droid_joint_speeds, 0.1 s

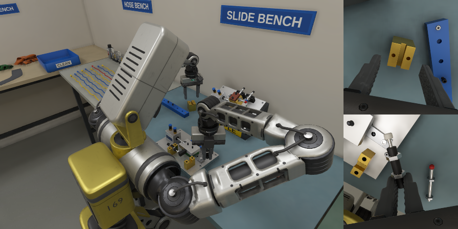R joints 117 33 -96 129 -67 83 44, 288 -81 98, 1 0 -100, 75 -66 0, 11. L joints 112 35 -119 59 -67 87 83, 568 303 88, 0 1 -100, -90 44 0, 58. Torso joints 323. Base. Camera -136 -461 659, 49 67 -55, 78 -62 -6

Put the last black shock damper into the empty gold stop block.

[-0.14, -0.30, 0.22, 0.04, 0.01, 0.04, -1.26, 1.00, 0.01, -0.01, 0.00, -0.01, 0.00, 0.01, 0.00, 0.48, -0.005, 0.000, 0.000, 0.00]
